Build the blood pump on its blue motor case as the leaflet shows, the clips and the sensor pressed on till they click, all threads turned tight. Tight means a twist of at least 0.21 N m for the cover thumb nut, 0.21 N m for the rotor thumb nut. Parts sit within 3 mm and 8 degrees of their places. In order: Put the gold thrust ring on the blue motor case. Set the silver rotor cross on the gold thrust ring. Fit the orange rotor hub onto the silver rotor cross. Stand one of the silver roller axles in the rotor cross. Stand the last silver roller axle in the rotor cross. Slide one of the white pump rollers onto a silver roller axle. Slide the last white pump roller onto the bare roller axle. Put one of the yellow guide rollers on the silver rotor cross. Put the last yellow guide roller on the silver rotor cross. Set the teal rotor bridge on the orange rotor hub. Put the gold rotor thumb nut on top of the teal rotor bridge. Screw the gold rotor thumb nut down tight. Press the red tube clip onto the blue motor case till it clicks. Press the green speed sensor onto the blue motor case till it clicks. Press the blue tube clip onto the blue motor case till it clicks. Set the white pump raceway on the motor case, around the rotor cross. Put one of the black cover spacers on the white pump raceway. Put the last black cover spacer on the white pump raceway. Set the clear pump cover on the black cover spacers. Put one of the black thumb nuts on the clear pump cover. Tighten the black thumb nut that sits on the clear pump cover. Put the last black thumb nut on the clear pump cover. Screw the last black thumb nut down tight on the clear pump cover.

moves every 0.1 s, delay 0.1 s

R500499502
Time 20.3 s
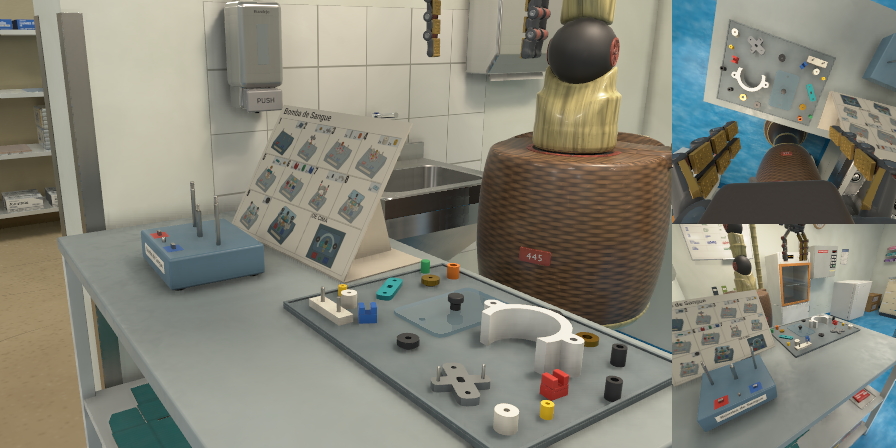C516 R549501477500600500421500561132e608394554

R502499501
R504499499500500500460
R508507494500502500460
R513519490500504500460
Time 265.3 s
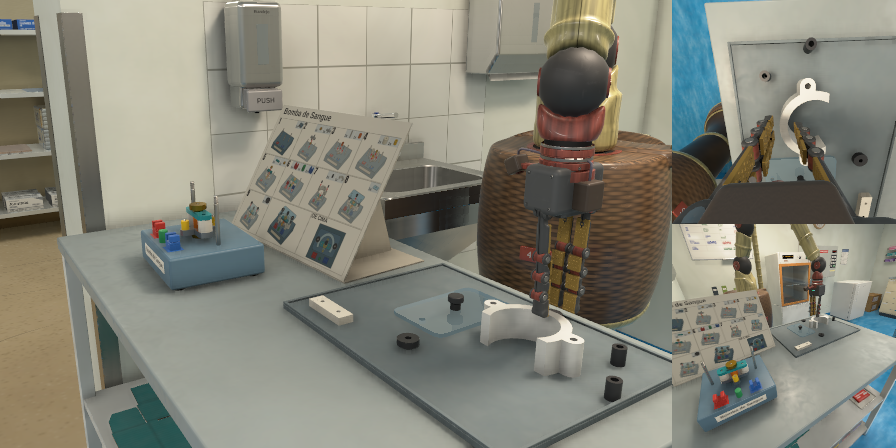C516 R570578443500600500416500445032e594425504

R500503501
R500500501e497503491
hold
hold
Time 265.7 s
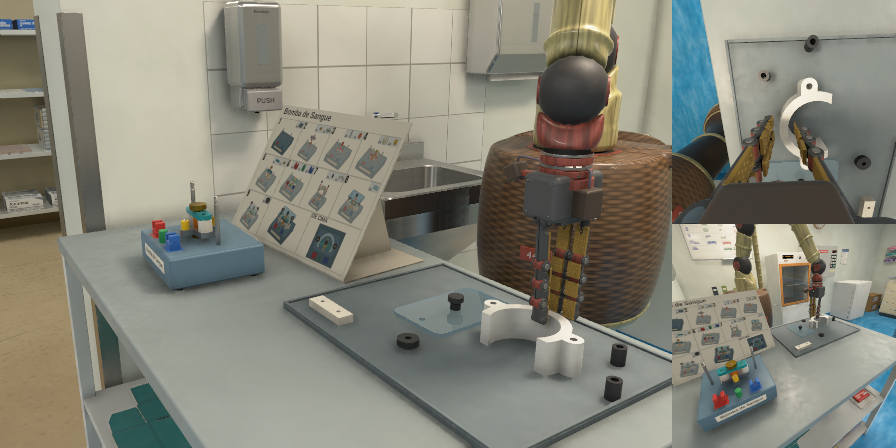C516 R570579443500600500416500445032e594426503

R499499501500500500467
hold
hold
hold
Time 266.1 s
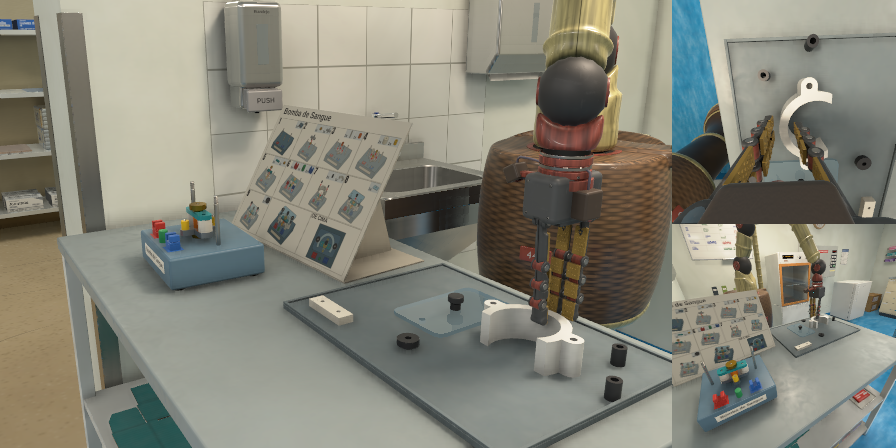C516 R570580443500600500416500445030e593426502

hold
hold
hold
hold
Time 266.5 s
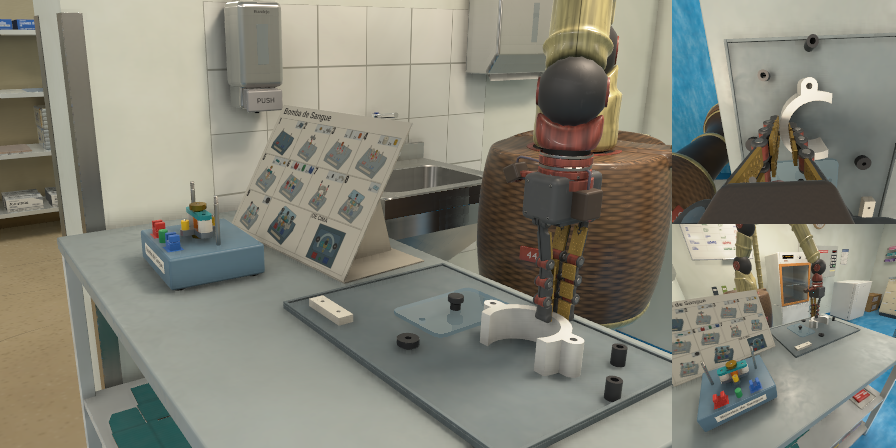C516 R570580443500600500416500445014e593426502

hold
hold
R500491502
R498484503
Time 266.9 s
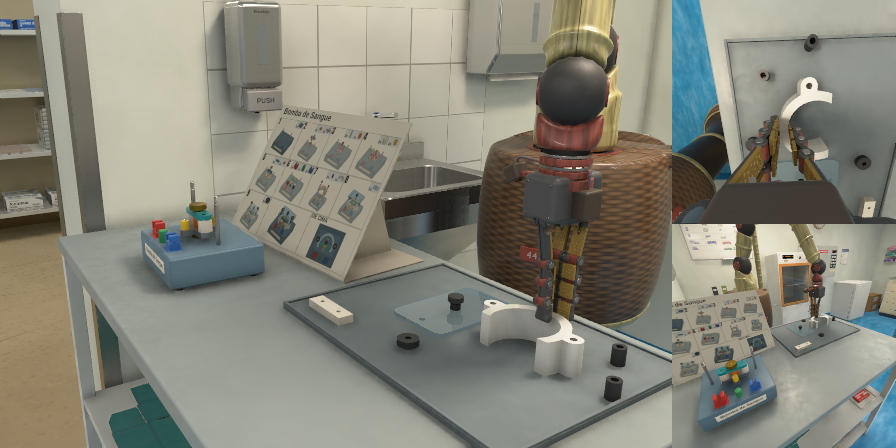C516 R570580443500600500416500445014e593426502

R488475509
R477471518
R466471526
R459475532500501500500
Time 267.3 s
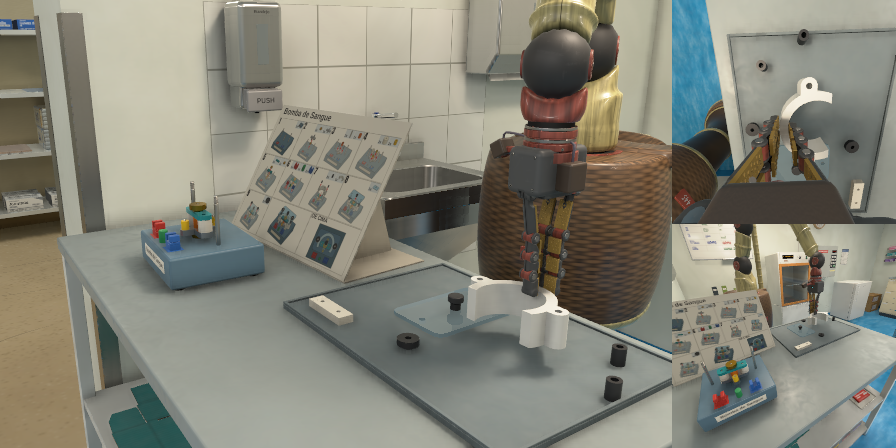C516 R564570448500600499416500445014e593421508

R455479534
R453481535
R453482535
R453483535501501501500
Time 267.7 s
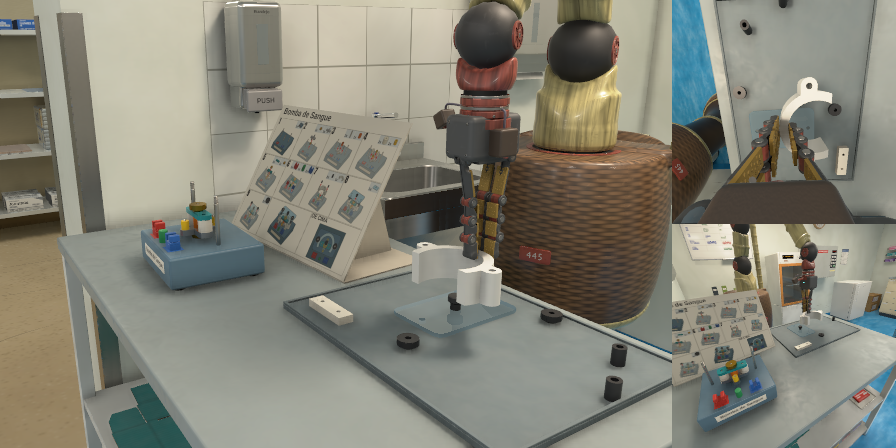C516 R546563461501600499416500446014e586416518

R454483535
R453483535
R453483536
R453483535
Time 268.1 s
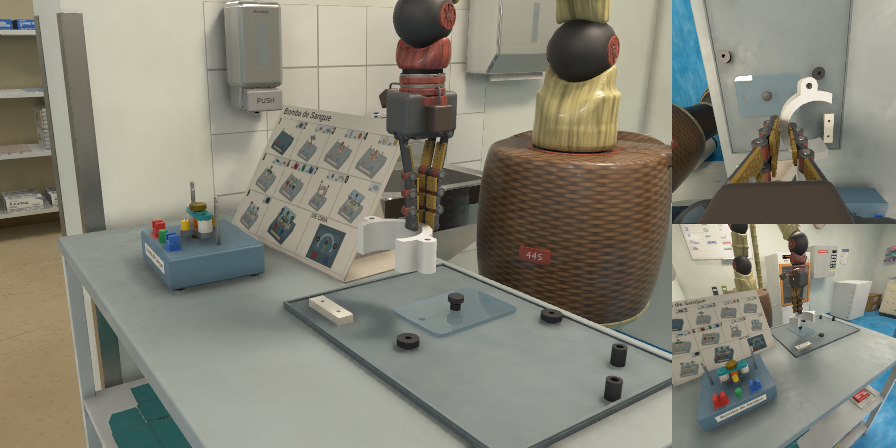C516 R527556475501600500415501447014e580413527

R453483535
R453483535501501501500
R453483535
R453483535
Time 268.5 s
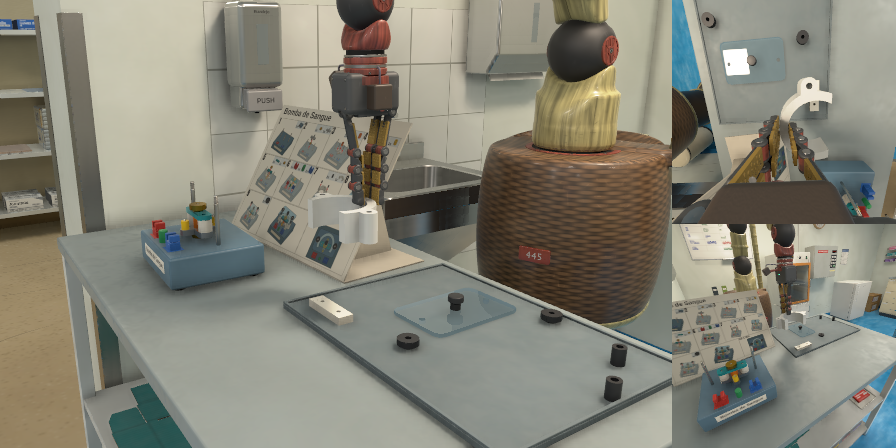C516 R508550489501600500415501448014e573412535

R453484535
R454483535500501501500
R454482534
R454483534
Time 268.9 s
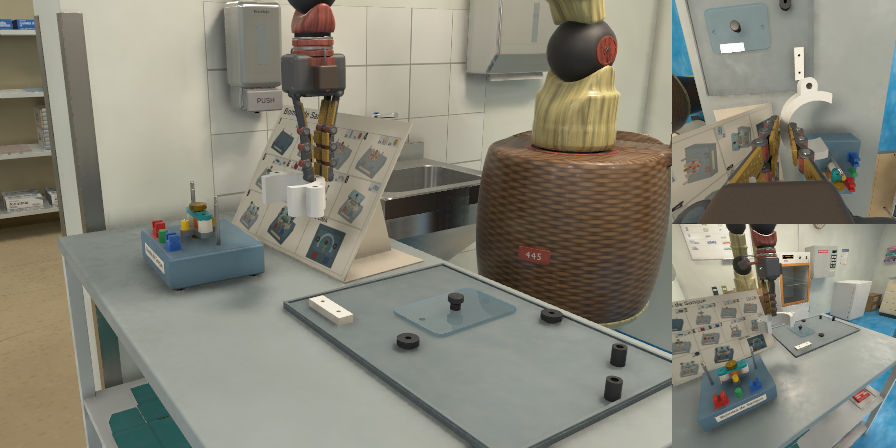C516 R488544503501600500414501448014e565413541

R454483534
R454483534
R455483534
R455485534501501501500
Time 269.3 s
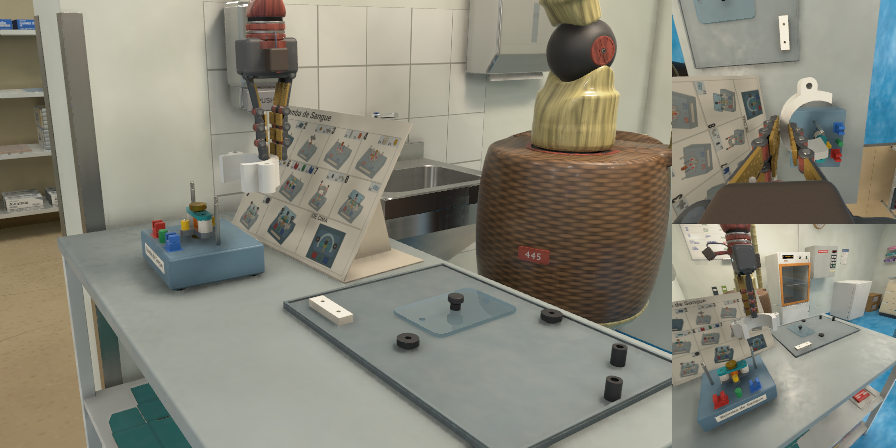C516 R469538517501600500414501448014e556417546

R457489533
R461494530
R469501524
R479508517
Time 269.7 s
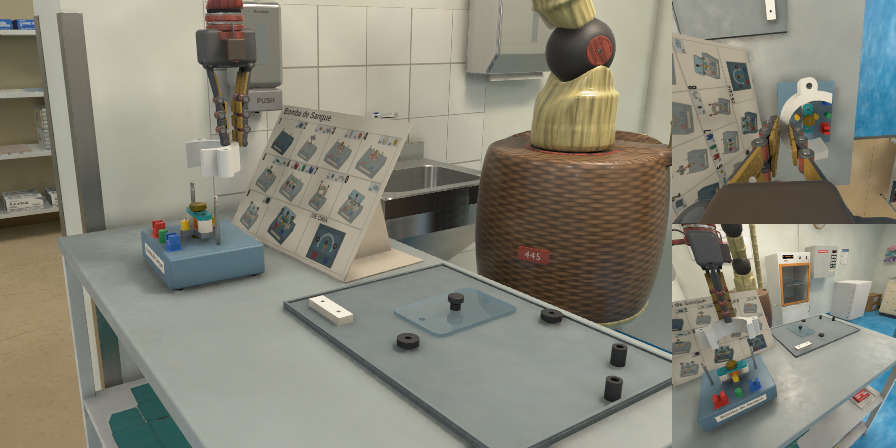C516 R451535530501600500414501449014e546423551

R490512508
R498511502
R502507500
R502503500
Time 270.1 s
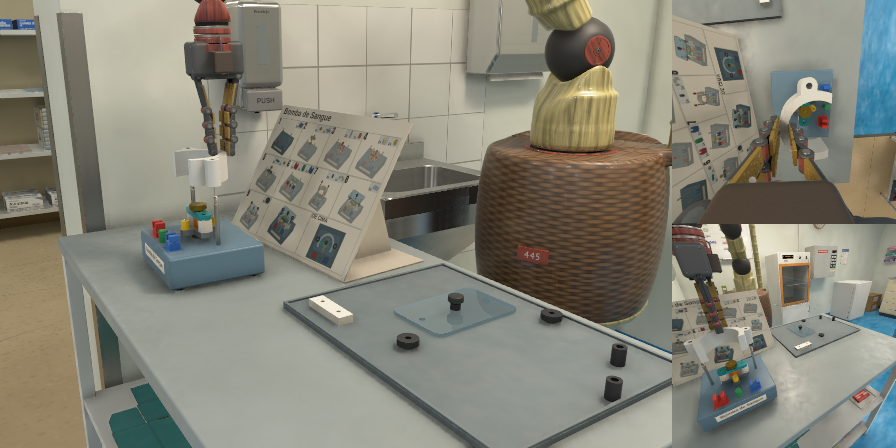C516 R447540533501600501414501449014e541427553

hold
hold
hold
hold
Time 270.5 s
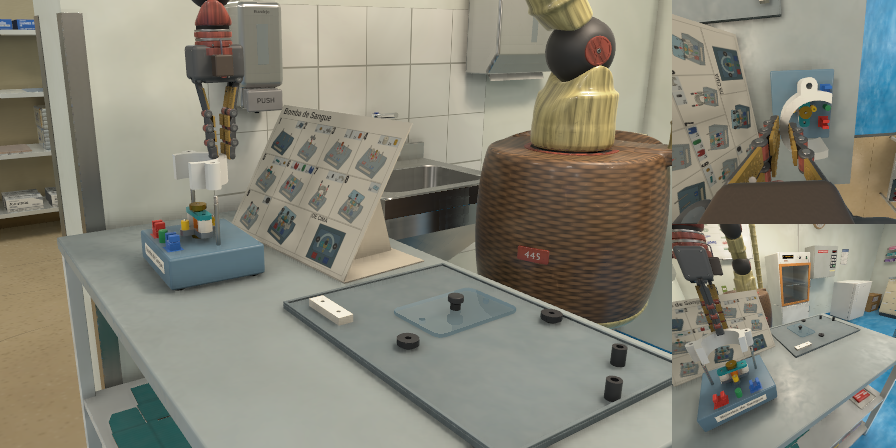C516 R447541533501600501414501449014e540428552

hold
hold
R503497500
R504497499
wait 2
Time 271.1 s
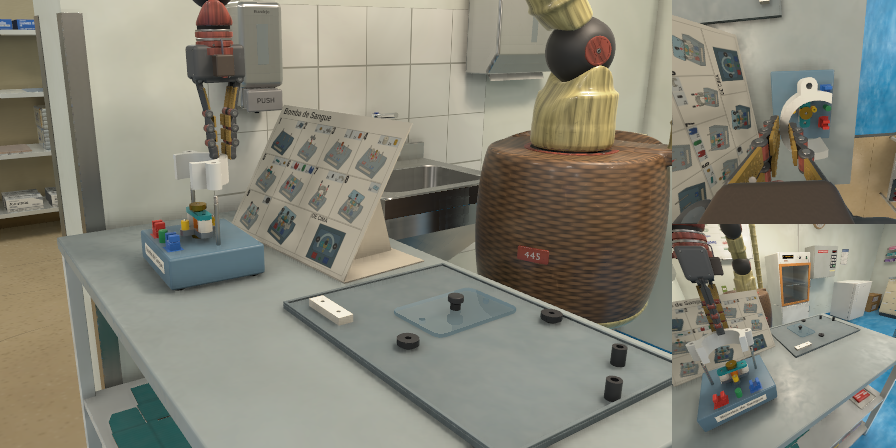C516 R447541533500600501414501449014e541428552

hold
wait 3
R502501500499501501500
R502505500
R502507500
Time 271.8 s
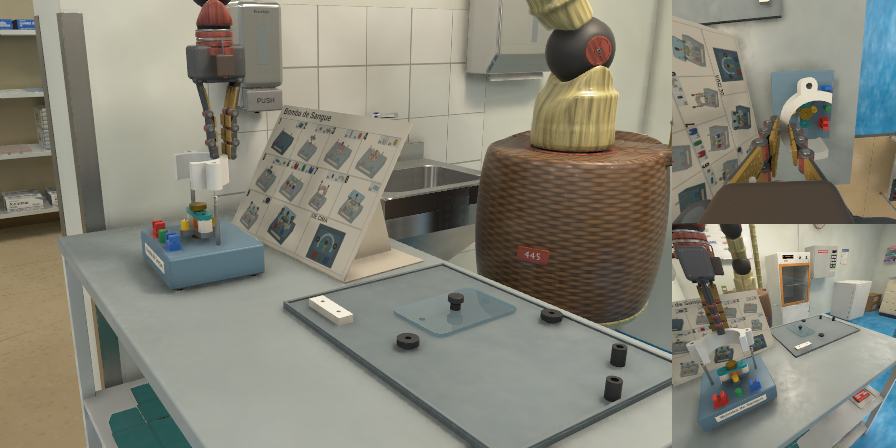C516 R447542533500600500414500450014e541428552

R502506500
R502504500
R502502501
R502500501
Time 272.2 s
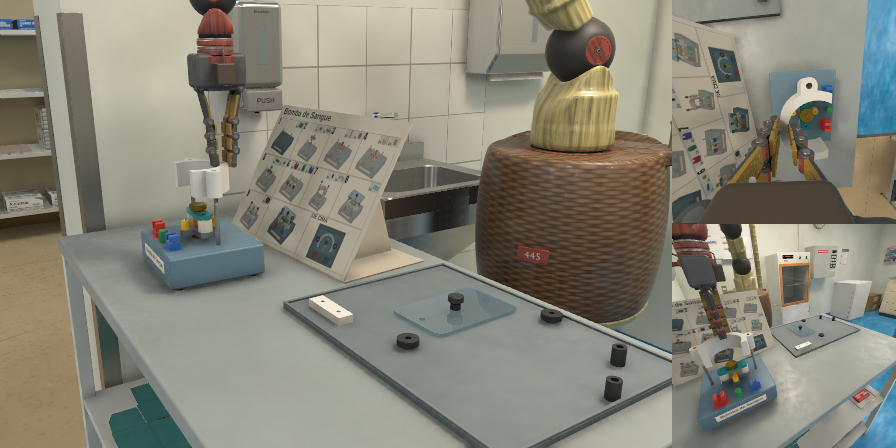C516 R447545533500600500413500450014e540429552

hold
hold
hold
R502503500
R502509500
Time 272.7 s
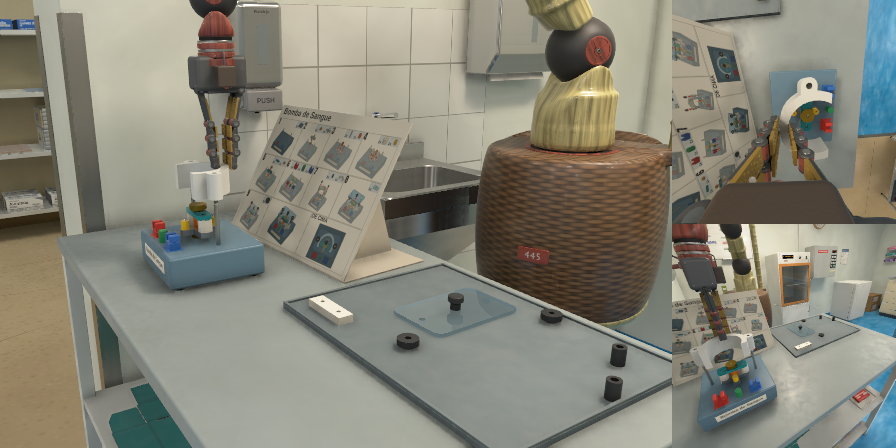C516 R447546533500600500413500450014e540429552

R502516500
R501519500
R501522500
R502522500
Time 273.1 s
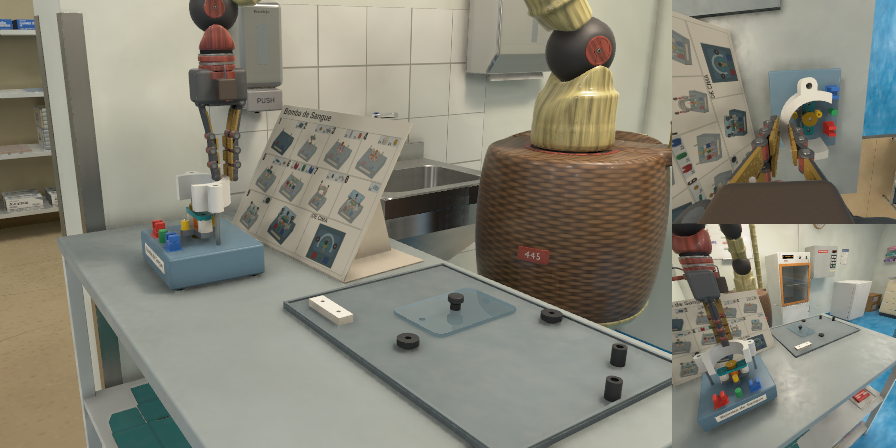C516 R448553533500600500413500450014e538432552

R502522500
R502520500
R501515501
R502511501
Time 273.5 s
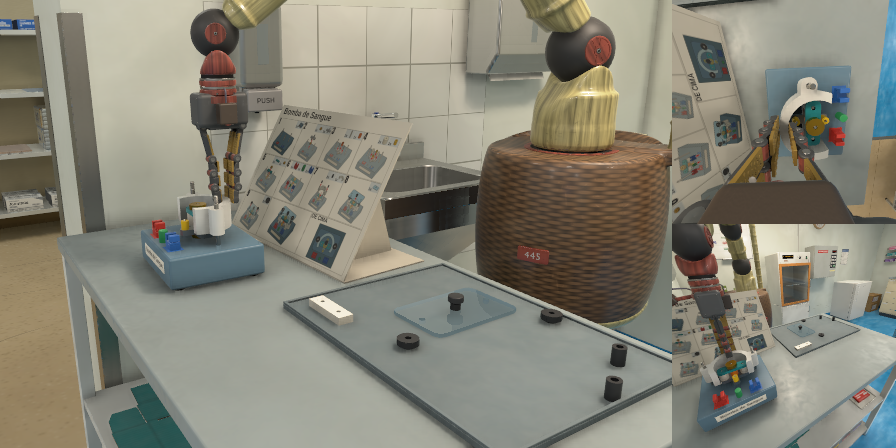C516 R447563533500600500413500450014e535437551

R502506500
R502502500
hold
hold
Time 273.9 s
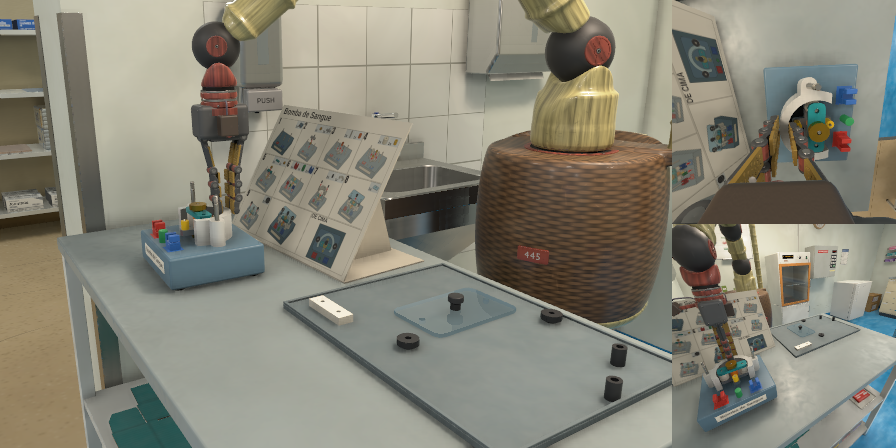C516 R447567533500600500413500450014e534439551

hold
hold
R501499501
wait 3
R501498500
R502498500500500500510
R502498500500500500505
hold
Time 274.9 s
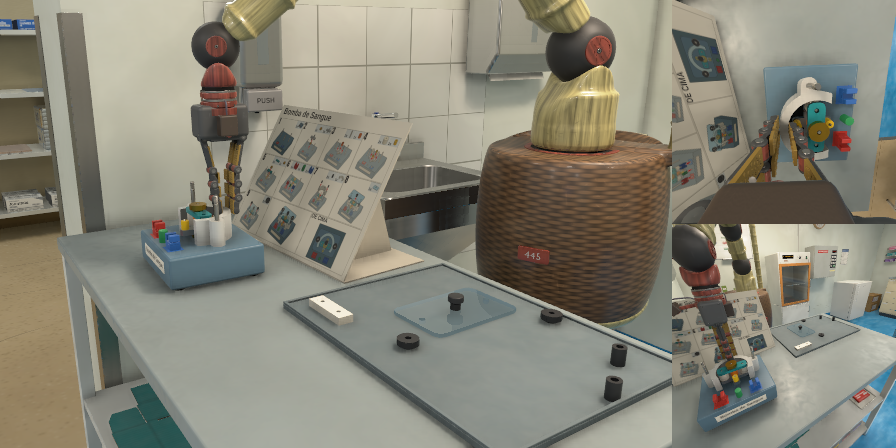C516 R447567533500600500413500450014e533439551

hold
hold
hold
hold
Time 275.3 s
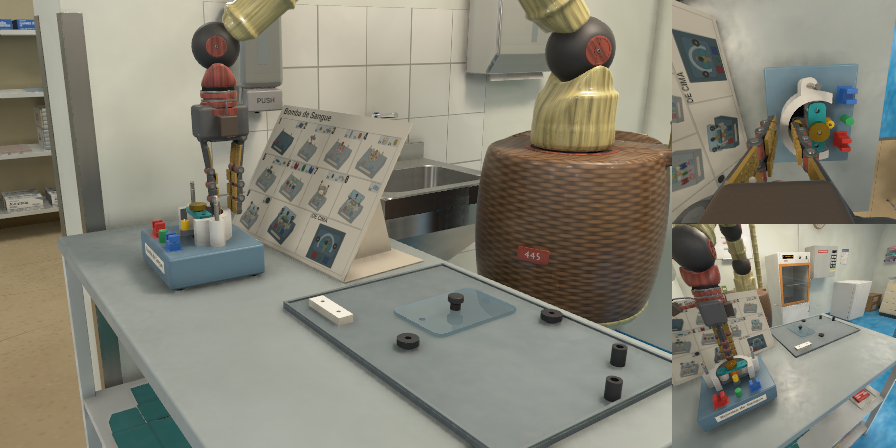C516 R447567533500600500413500450022e533439551

hold
R501492500
R503485499
R510480494
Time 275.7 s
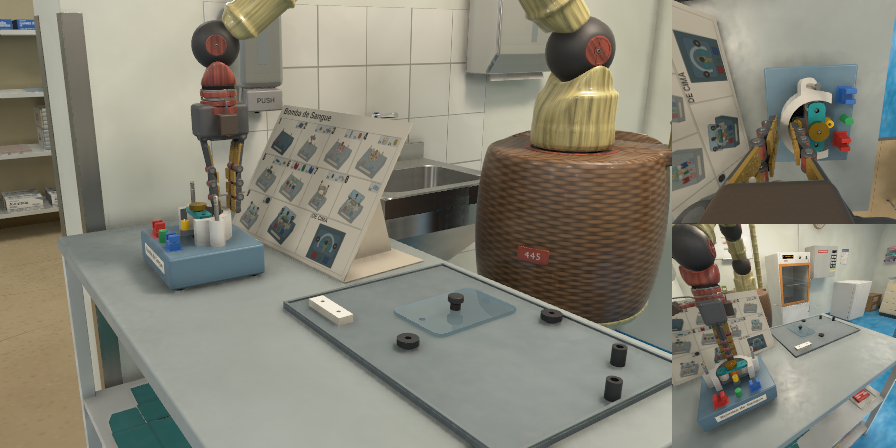C516 R447565533500600500413500450019e534439551

R520481487500502500517
R532487478500505500500
R541492470500508500500
R547498467500510500500
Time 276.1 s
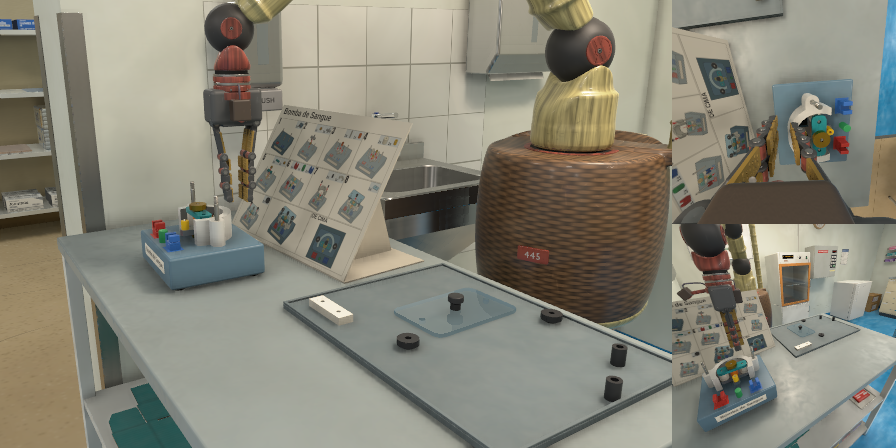C516 R454560528500600500412500453019e540432549

R547501467500512500500
R547504468500512499500
R546504467500512499500
R546504467500512499500
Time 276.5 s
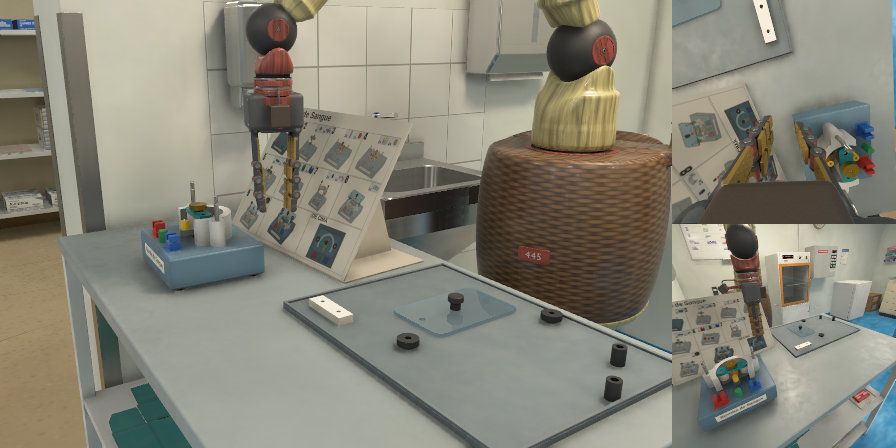C516 R475561513499600500405500469036e550425543

R547504467499512500500
R547504467499511500500
R547504467499511500500
R547505467500512499500
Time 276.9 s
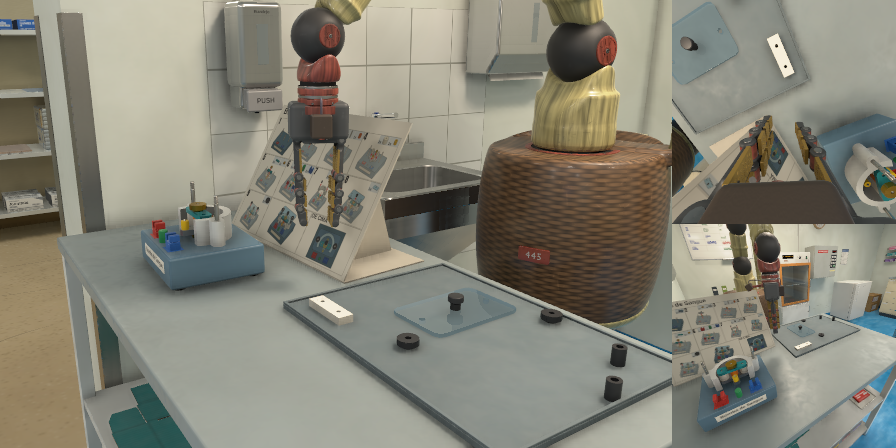C516 R494563499499600500401499485036e559421537

R546505467500512499500
R546504466500511499500
R547504467499511499500
R547504467499512499500
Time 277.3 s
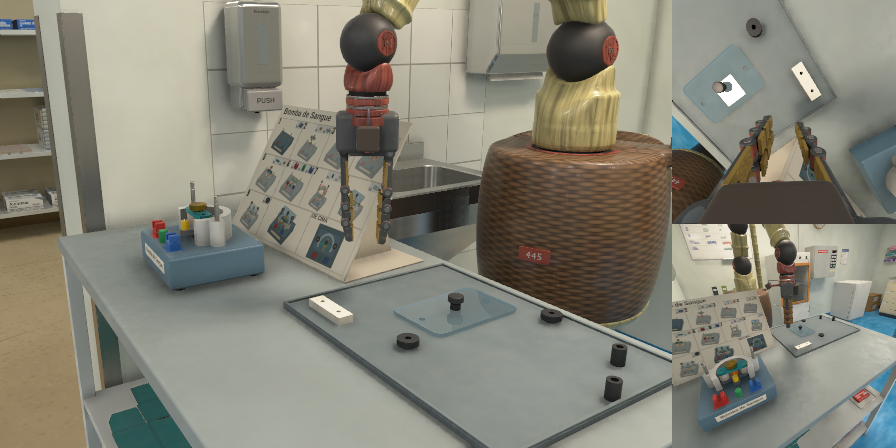C516 R512566485499600501400499502036e568419530

R546504467499512500500
R546505467499511500500
R546505467499511499500
R546505468499512499500
